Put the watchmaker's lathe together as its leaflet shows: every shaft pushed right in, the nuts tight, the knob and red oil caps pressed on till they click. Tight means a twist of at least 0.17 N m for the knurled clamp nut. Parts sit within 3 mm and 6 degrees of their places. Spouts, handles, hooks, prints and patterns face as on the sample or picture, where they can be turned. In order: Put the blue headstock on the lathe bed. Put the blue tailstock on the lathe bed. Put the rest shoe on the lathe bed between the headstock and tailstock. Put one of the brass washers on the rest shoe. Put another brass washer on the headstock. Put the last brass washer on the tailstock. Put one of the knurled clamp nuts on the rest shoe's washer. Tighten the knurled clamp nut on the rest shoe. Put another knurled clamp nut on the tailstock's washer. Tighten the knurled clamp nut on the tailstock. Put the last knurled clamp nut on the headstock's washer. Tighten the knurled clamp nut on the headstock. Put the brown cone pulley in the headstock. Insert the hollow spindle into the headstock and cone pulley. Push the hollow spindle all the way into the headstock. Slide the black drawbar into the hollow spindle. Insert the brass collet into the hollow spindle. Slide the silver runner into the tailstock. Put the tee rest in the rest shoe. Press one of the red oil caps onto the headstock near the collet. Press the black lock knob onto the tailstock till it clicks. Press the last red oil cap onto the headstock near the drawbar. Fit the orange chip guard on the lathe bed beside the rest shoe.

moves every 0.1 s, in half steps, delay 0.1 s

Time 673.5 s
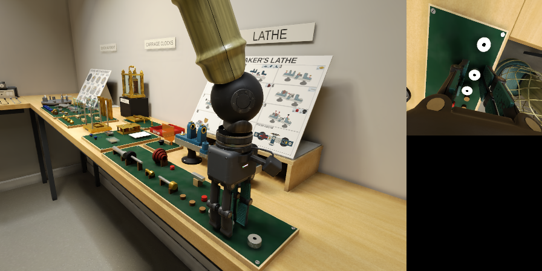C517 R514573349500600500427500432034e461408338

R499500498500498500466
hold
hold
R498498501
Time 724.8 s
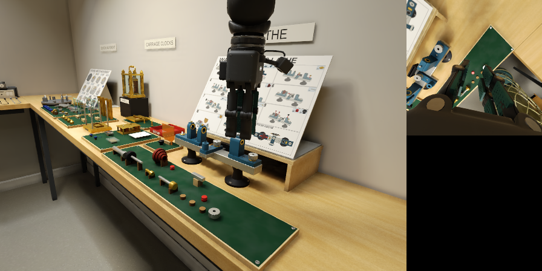C517 R520532368500600500460500408030e496402275

hold
R496508495
R492520493500502500500
R486538488500506500500
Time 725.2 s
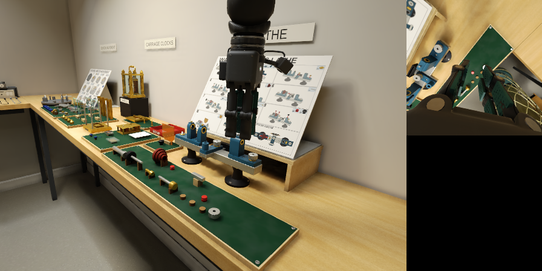C517 R520533368500600500460500408030e496402275

R481554482500506500503
R476572476500508500500e507512522
R470582473500510500500e507514531
R470582473500510500500e503514539
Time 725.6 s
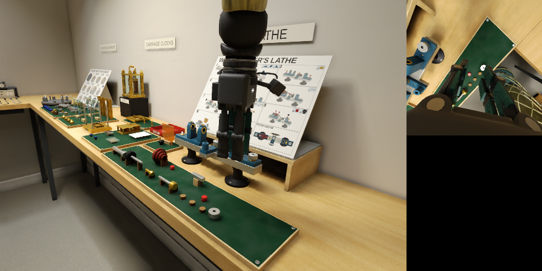C517 R516544364499600500456500410033e497404279

R472576474500510500500e501514540
R475560479500508500500e500512536
R482546484e500510528
R490530490500502500500e499506521
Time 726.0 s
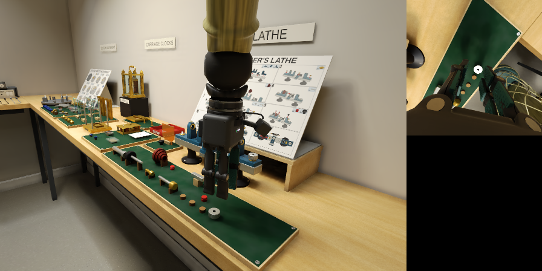C517 R510561359499600500449499414034e497407288

R494520492500504500500e500504513
R495510497e499502506
R496504498e498500504
Re498500501
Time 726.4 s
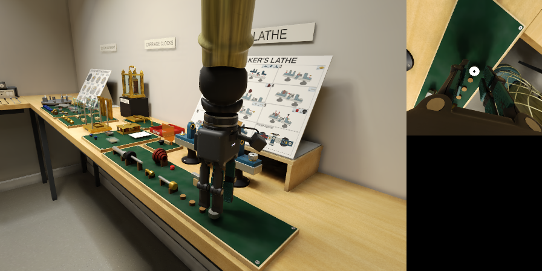C517 R508566357499600500448499415033e497409291

hold
hold
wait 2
R497512500
R496522501
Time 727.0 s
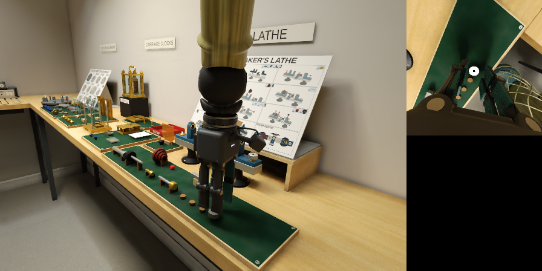C517 R508566357499600500448499415033e497408291

R498526501
R498522501
R498516501
R500508500502500499467
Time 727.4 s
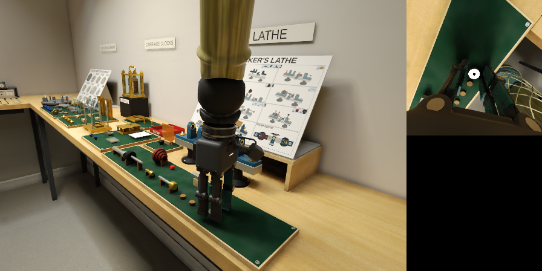C517 R508572357499600500448499415033e498411295

hold
hold
hold
R498498501
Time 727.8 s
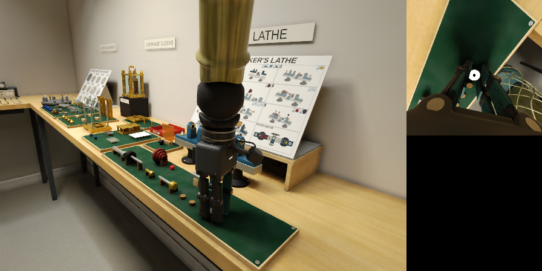C517 R508573357500600500448500415020e497411296

R498490504500502500500
R497478510500504500500
R491468527500514500500
R484462551500524500500
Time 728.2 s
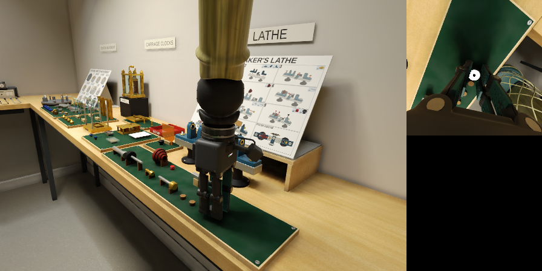C517 R508571358500600500446500416020e497410296

R479460573499534498500
R476458586498540501500
R474458590500542500500
R474458590500544500500
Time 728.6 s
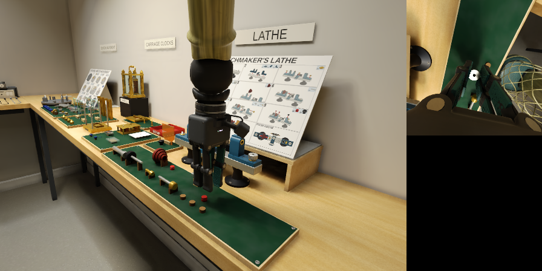C517 R503562373500600499428499431020e489406304

R474456590500544500500e457490552
R473458591502544499500
R474458592503544500500
R474460592501544502500
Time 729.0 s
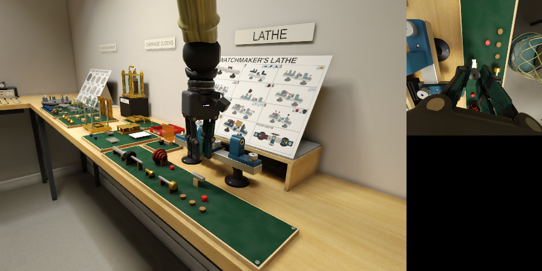C517 R498552393500600499409500459020e478404317

R476462591500544500500
R474466592500544500500
R472468594502544499500
R472470594502546499500
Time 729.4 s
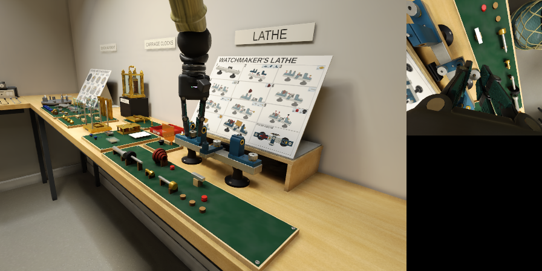C517 R493544413499600499400499492020e467404330

R474476595502546499500
R475486594500546500500
R478496584500540500500
R481502572502534499500
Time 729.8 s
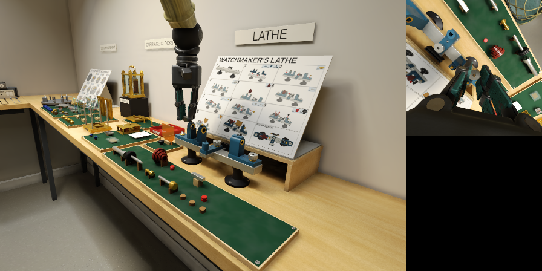C517 R487539434499600499404499528020e455410344

R486514550503524500500
R491526530503516500500
R497540518502510499500
R497546512
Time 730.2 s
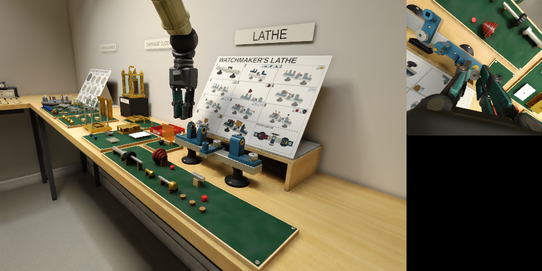C517 R484542446499600499411499547020e450417353

R495540507500502500500
R498526504
R501512502
R500506500500502500500
